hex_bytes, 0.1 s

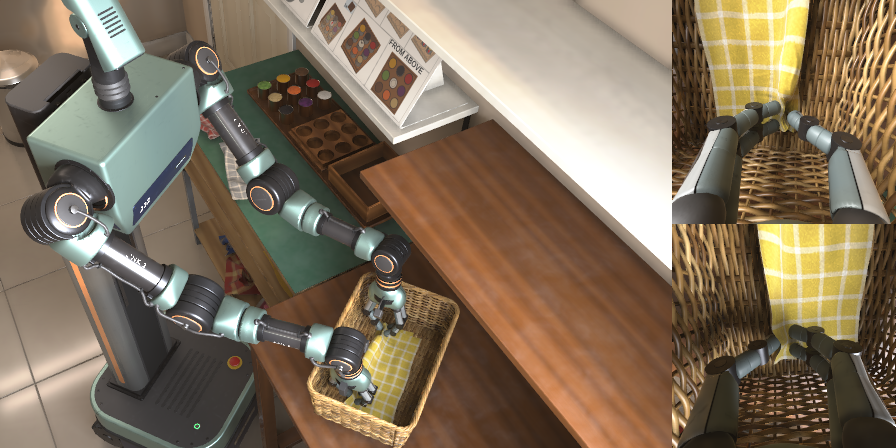R 80 1449 745, 12 99 10, 92 -7 -39, 9, tips 0 -13 144, 12 13 146, -12 13 146. L 156 1448 923, 0 99 -17, -92 7 39, 7, tips 0 13 144, 12 -12 145, -12 -12 146. Base. Camera 1484, 2 76 65, 100 -3 0

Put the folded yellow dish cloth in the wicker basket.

8058087EE800800800CC98008357FC8007D48008007D28007FC7FB7EE800800800CEB8007AB7FE80084580180084B806800800800
